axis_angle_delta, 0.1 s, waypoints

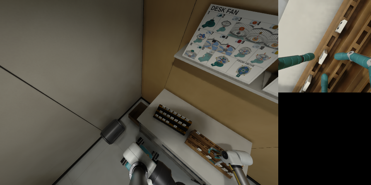R 462 -460 99, 0 0 -100, 100 1 0, 50, tips 0 -32 200, 27 15 199, -27 16 199. Base. Camera 33 35 1126, 41 38 -83, 67 -74 -1

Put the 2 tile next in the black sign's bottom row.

position: 0.0 -0.3 -0.7; rotation: -0.95 -0.32 -0.04 0.3; thumb: 0.0 0.0 0.0; index: 0.0 0.0 0.0; middle: 0.0 0.0 0.0
base: 0.0 0.0 0.0
